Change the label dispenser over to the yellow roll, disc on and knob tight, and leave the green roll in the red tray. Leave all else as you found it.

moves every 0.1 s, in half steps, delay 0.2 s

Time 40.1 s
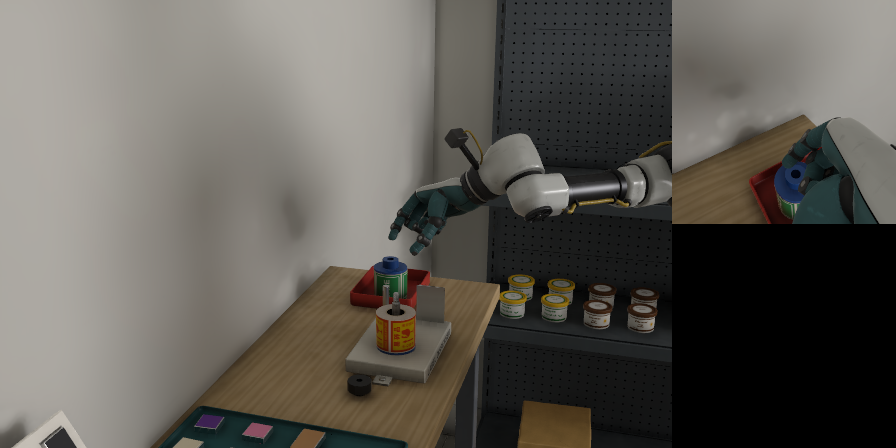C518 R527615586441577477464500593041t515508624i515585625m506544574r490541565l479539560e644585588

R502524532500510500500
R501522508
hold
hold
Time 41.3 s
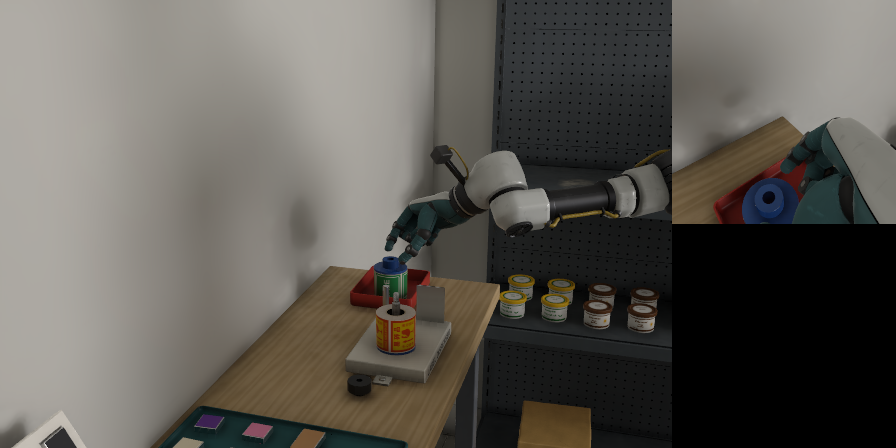C518 R523626591440578480470500595029t515516624i515576626m506544574r490541566l479539560e641594579

Rt501508499i501491498m500500498r500500499l500500499
Rt500502500i500497500m500499500r500499500l501500500
Ri500503500m500500501r500500501
Rm500500501r500500501
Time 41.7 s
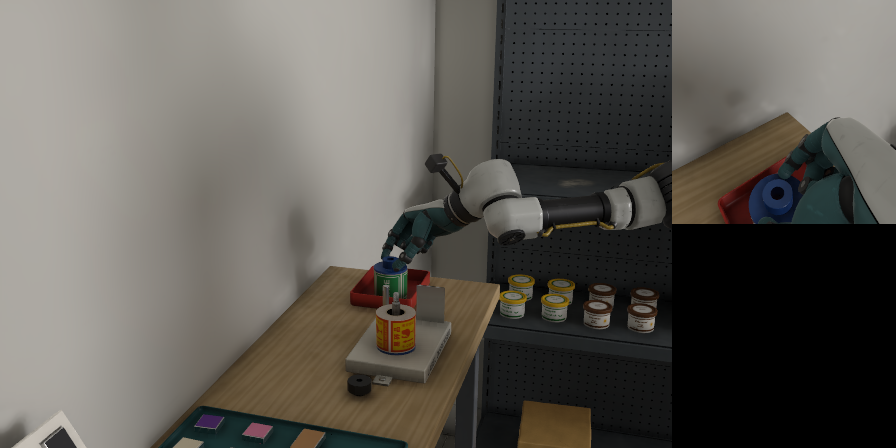C518 R522628591440578481470500595020t516521624i516569625m506543573r490540565l479539559e640596577

hold
Rt500506500i500494500
Rt500512500i500489500
Rt500512500i500489500
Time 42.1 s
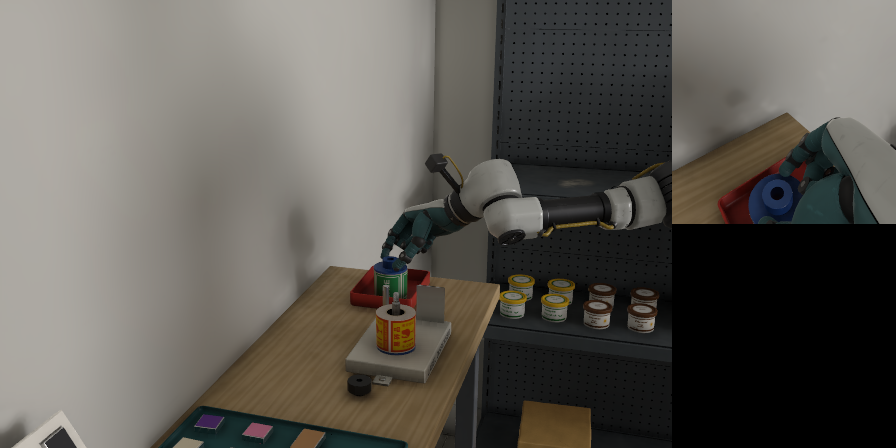C518 R522628591440577481470500595023t515520624i515573625m506543574r490540566l479539560e640596577

Rt500501500i500499500
Rt500505498i500494498m500500499r500500499l500500499
Rt501511496i502488496m500500497r500500497l500500497
R501494497t501515496i502486496
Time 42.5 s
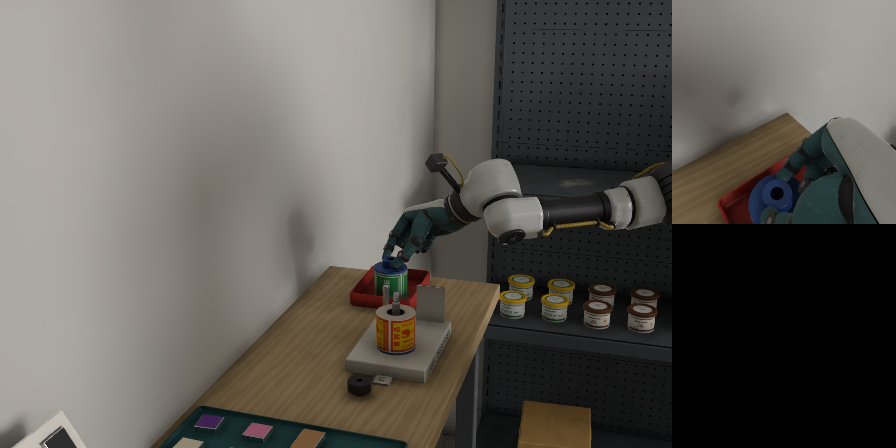C518 R522627591440577481470500595013t515527624i515567625m506543574r490540566l479539559e640596577

R501480497500496500500m500500497r500500497l501500497
R500464496502494499500i501486496m500500497r500500497l501501497
R499456483502492499500m500500497
R501456465500490500500i502486496m500500497r500500497l500500498
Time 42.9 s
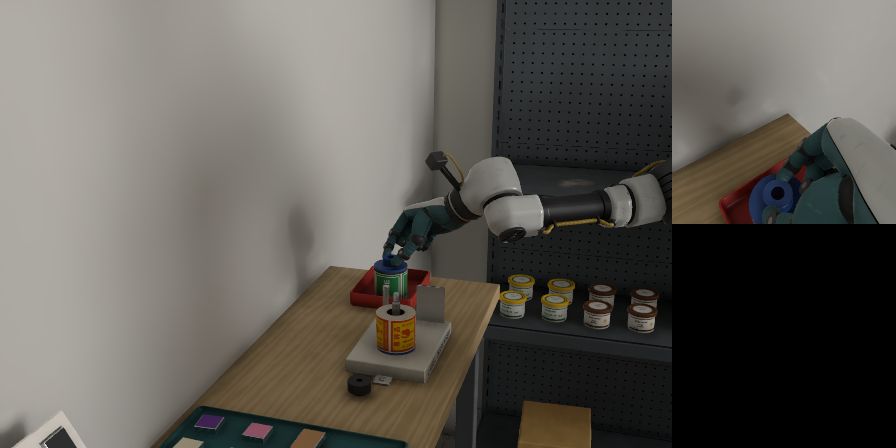C518 R522625590440578480468500595011t515528624i515566625m507544570r490540562l479539556e640594579

R499464435500486500500m500500497l500500498
R498470412500484500500t502514496m500500497r500501497l500500498
R496474396500482500500
R495474389500482500500m500500497l500501499
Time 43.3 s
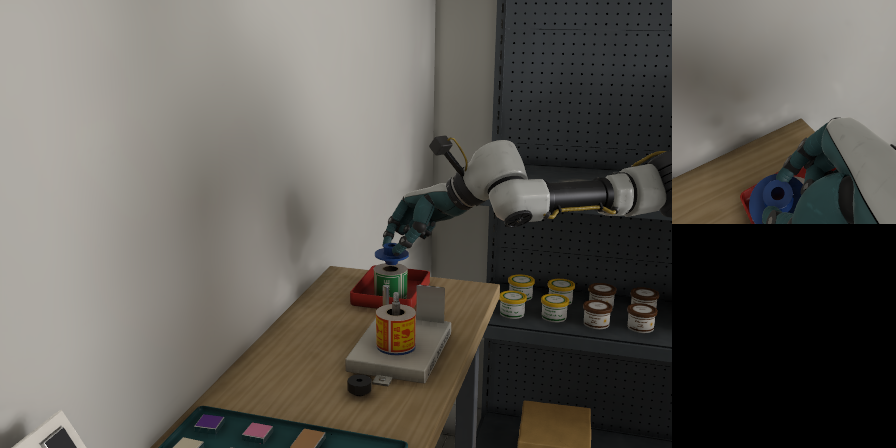C518 R521618578443578474459500591011t515528624i516566625m507544566r490541558l479540553e639595578

R497474389500480500500m500501498r499501498l500501499
R496474387500480500500
R497474389500482500500
R497474389500482500500m500501499r500502499l500501499
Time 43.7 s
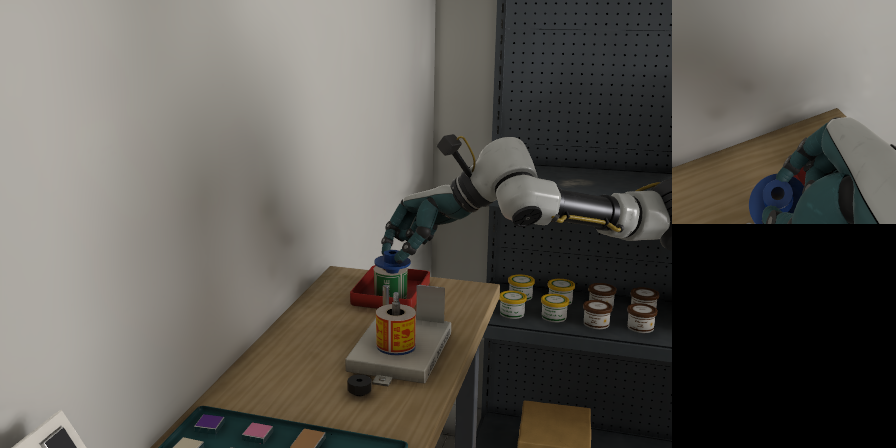C518 R521614559446578468449500586012t515528624i516566625m507544563r490542557l479541552e635605564

R498474395500482500500
R498478408500484500500
R499486431498488501500
R499496455498492501500
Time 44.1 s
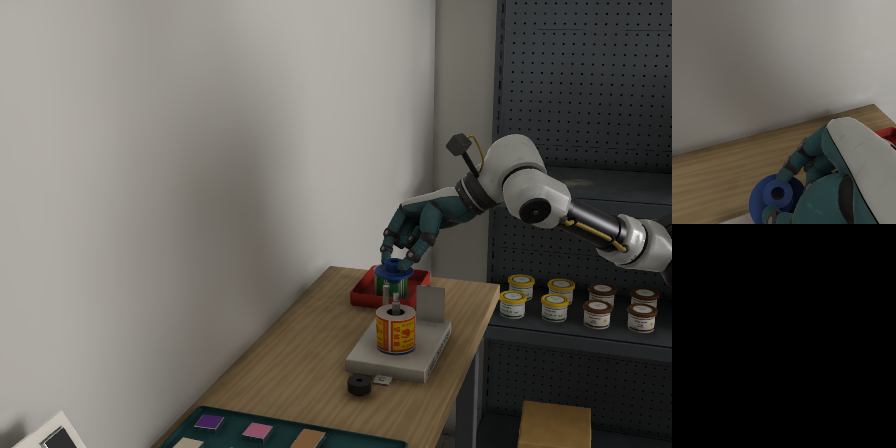C518 R520609537450578462439500579012t515528624i516566625m507545563r490543556l478542551e629612545

R500498480500494500500
R501498493
hold
hold
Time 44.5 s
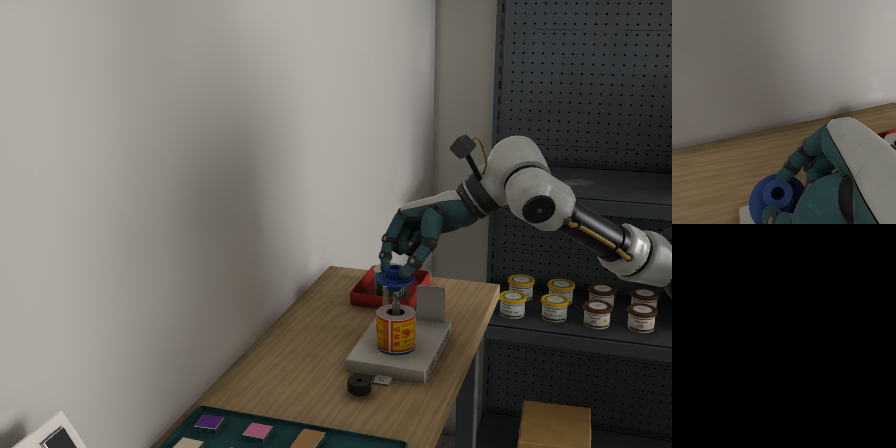C518 R519609533451578460436500577012t515528624i516566625m507545563r490543556l478542551e628614540

hold
R504506498
R506516498
R506526498
R504526498
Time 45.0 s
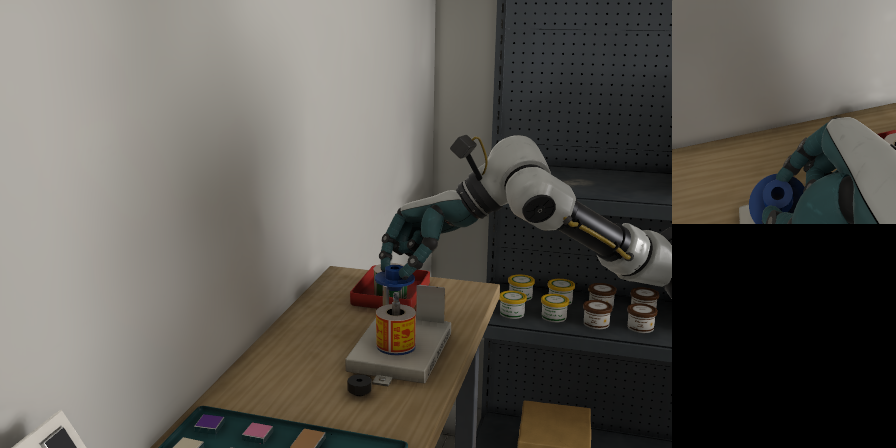C518 R520610533452578460436500577012t515528624i516566625m507545563r490543556l478542551e629614540

R502526499
R501528497
R501528497
R501524497
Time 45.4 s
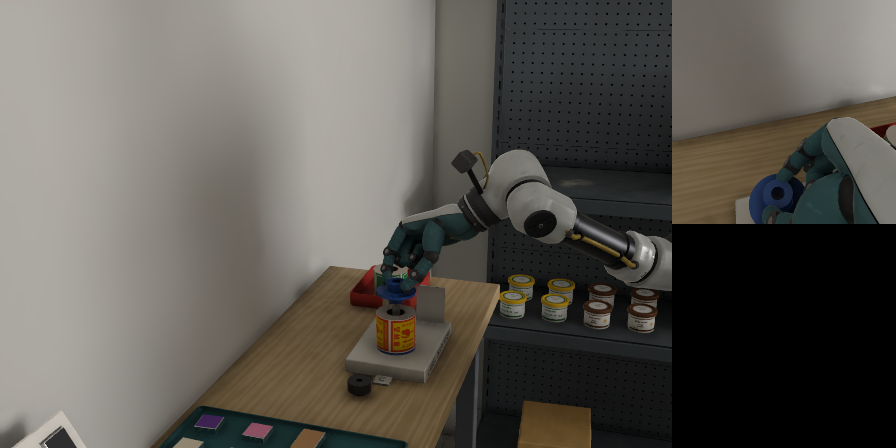C518 R520617533452578460436500577012t515528624i516566625m507545563r490543556l478542551e632615540

R502518499
R502518499
hold
R501504497
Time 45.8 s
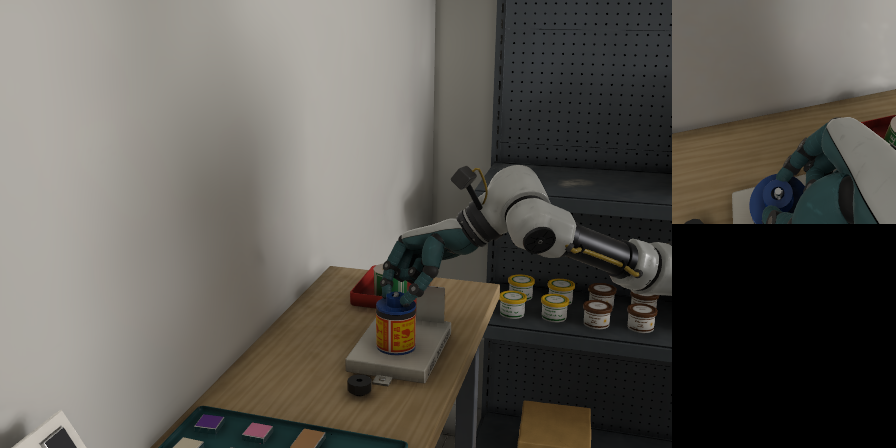C518 R520621533451578460436500577012t515528624i516566625m507545563r490543556l478542551e634616539

hold
hold
R502498499500498500500t501507498i501493498
R502498499500496500500t499500500i500499500
R500498500500492500500t500498500i500502500
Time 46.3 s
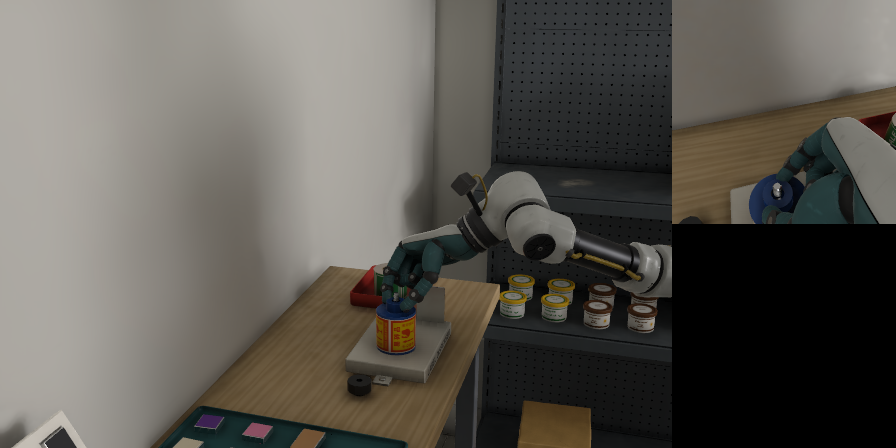C518 R520622533451578460436500577012t515528624i516566625m507545563r490543556l478542551e634616539

R500494500500490500500t500496500i500504500
R503482501502492499500t500489500i500511500m500499503r500499502l500499501
R508468503504492498500t500485500i500513500m500499506r500496504l501498505
R509456505510486498500t500489500r500499505l500499504
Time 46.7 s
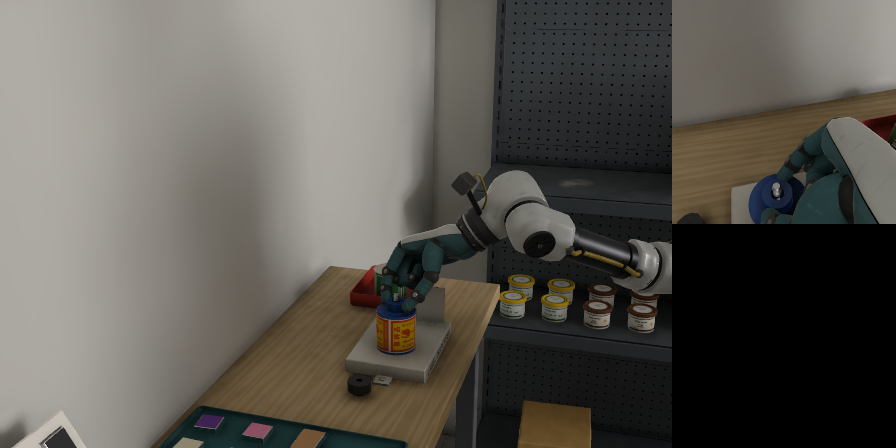C518 R520622534454578457432500574017t515525624i515569625m507545563r490543556l478542551e634615542

R507458501517478493500m500500506r500499503l501498504
R494472485522472491500m500500505r500501504l501499504
R482492468524470490500m500499505l501499504
R473506457525470492500r500501503
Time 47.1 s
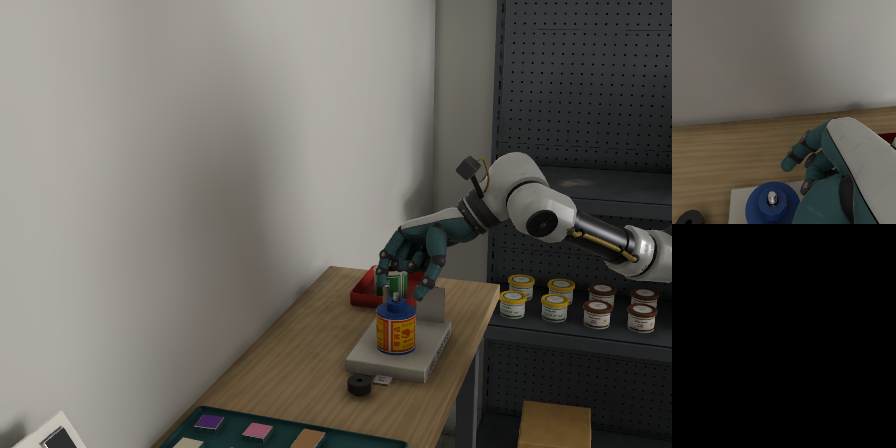C518 R521615534462583460423496564035t515512624i515581625m507544571r490541561l479539556e631613546

R471514451525470492500r500500502
R470516450523468493500
R470516450522468491500r500499501
R470514450524468490500r500499501
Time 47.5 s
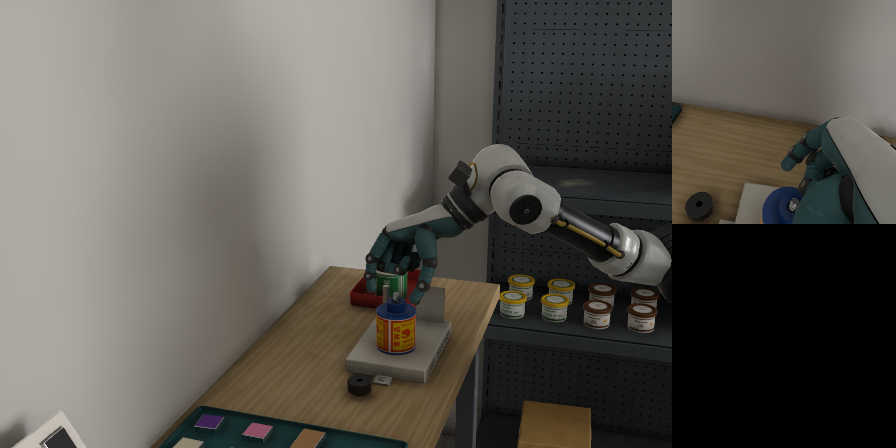C518 R517618527473590466413493549035t515512624i515581625m507543574r490541565l479539559e622612535

R470514450525470492500
R470516450525470492500
R472518449525468492500
R476518452525468492500
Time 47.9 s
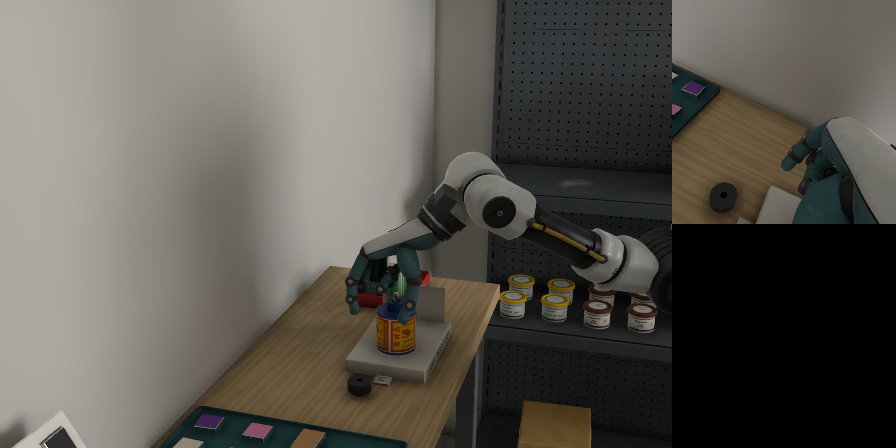C518 R511621518486596476404493529035t515512624i515581625m507543574r490540566l479539559e614609523

R479522459523468493500
R485528469523470493500
R489532479520474492500
R495528487517480493500
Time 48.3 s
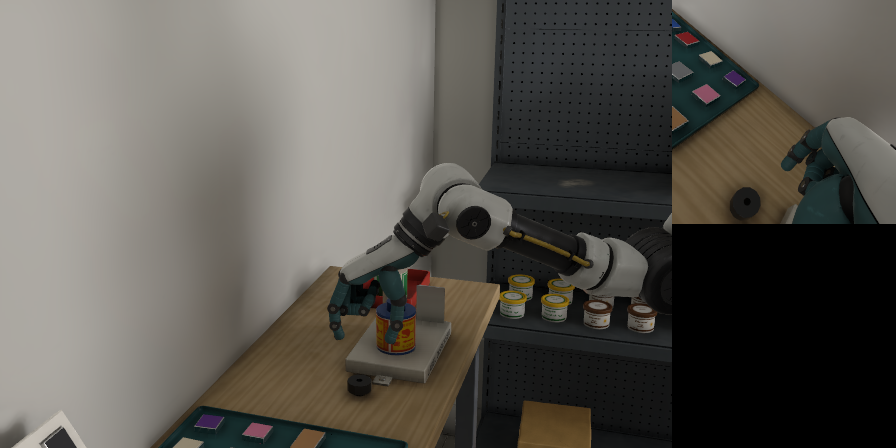C518 R506627510496600491400496504035t515512624i515581625m507543574r490540566l479539559e608605515

R499520492511486495500
R502510495506492500500
R504502498
hold
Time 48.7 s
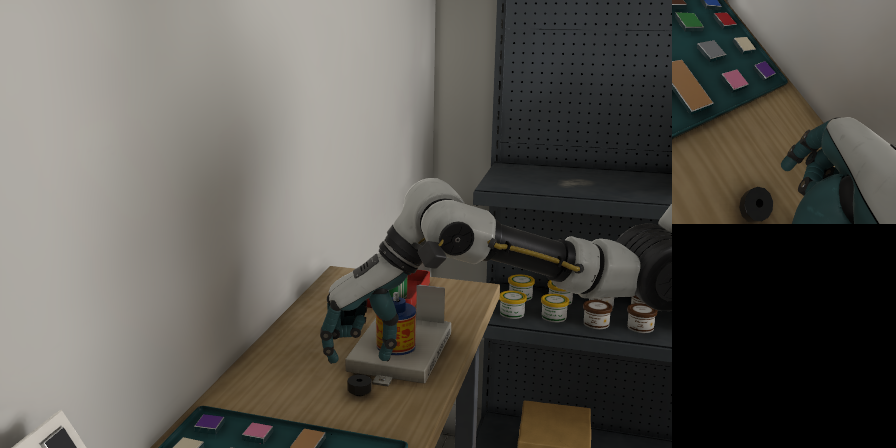C518 R505632508500600500400500493035t515512624i515581625m507543574r490540566l479539559e606603513

hold
hold
hold
hold
hold
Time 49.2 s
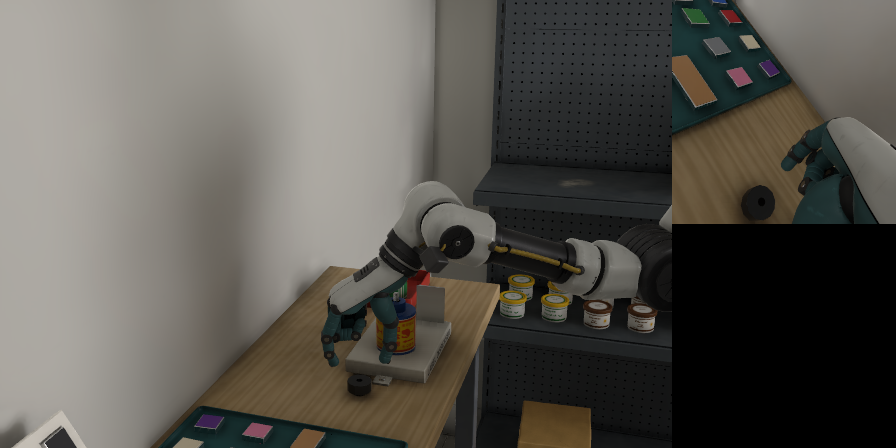C518 R505632508500600500400500493035t515512624i515581625m507543574r490540566l479539559e606603513

hold
R504508498t500503500i500498500
R504522498t500508500i500492500m500500499r500500499l500501499
R504536498t500503500i500497500m499500500r500500501l500500501
R502536499t500508500i500492500m500500499r500500499l500500499
R502532499t500499500i500501500m500500501r500500501l500500501
R502524499
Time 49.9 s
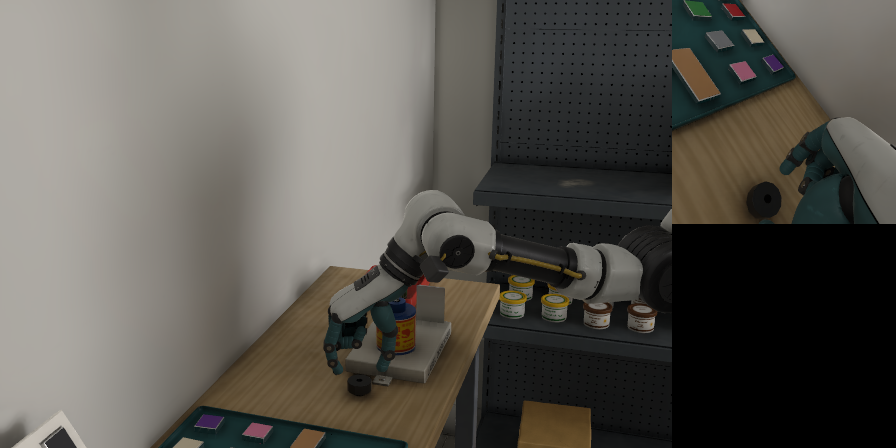C518 R505637509500600500400500493028t515517624i515576625m506543573r490540566l479539559e607604513

R502512499
R504504498
hold
hold
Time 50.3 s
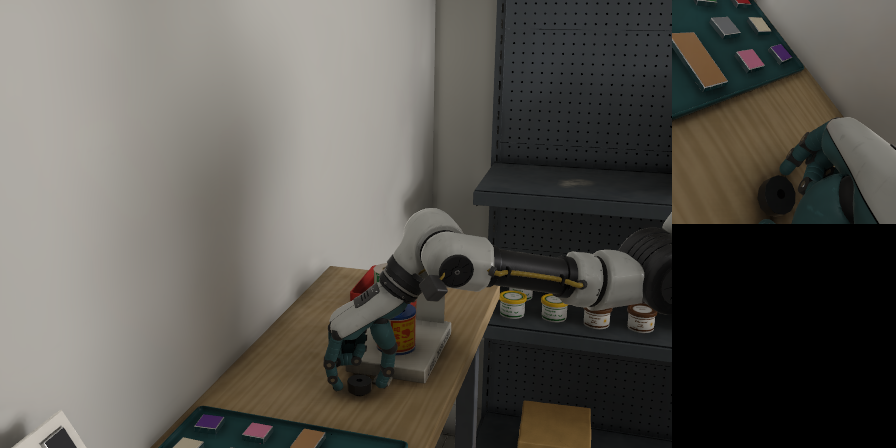C518 R505642509500600500400500493029t515516624i515577625m506543574r490540566l479539560e608605513

hold
R502496499t500512500i500489500
hold
Rt500511500i500489500
Rt500501500i500498500
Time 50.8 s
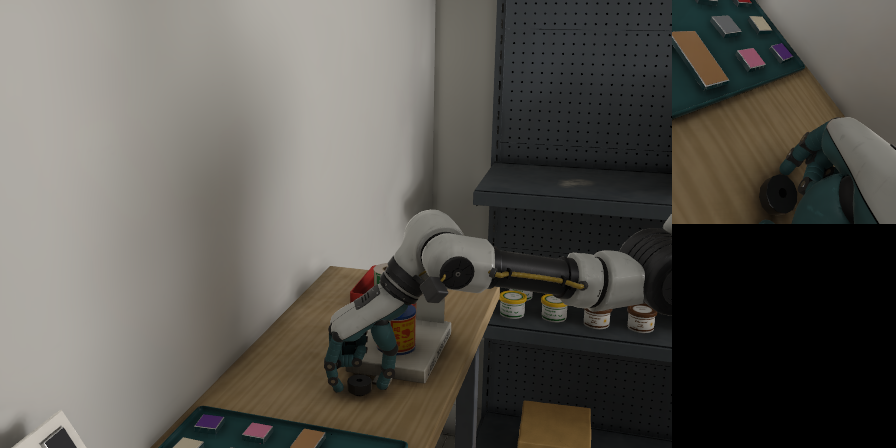C518 R505642509500600500400500493020t515522624i515571625m506543574r490540566l479539560e608605513

Rt501506498i501492498m500500498r500500497l500500498
Rt501513496i502486495m500500497l501500497
R502488499500496500500t502515496i502486496m500500497r500500497
R502472499500490500500t502518496i502484496m500500497r500500497l501501497
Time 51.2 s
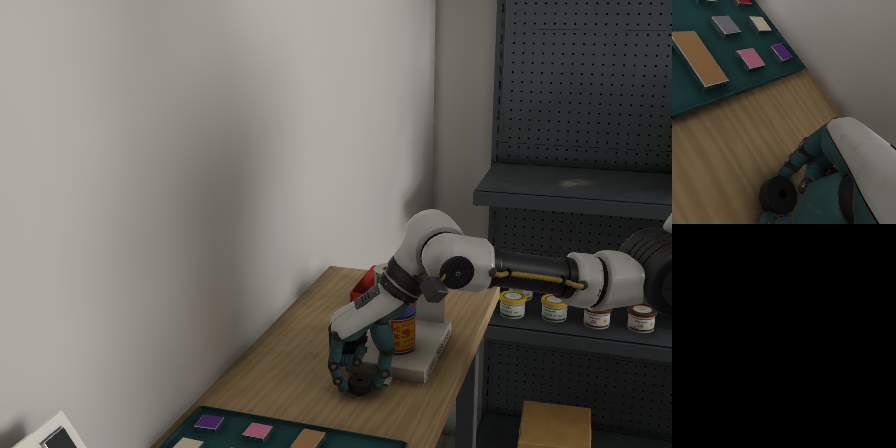C518 R505642509500600500400500493017t515524624i515568625m506543573r490540564l479539558e608605513

R503448501500478500500m500500497r500500497
R507430506500468500500m500500497r500500497l500500498
R514418518500460500500m500500497r500500497l500500498
R523418534500458500500
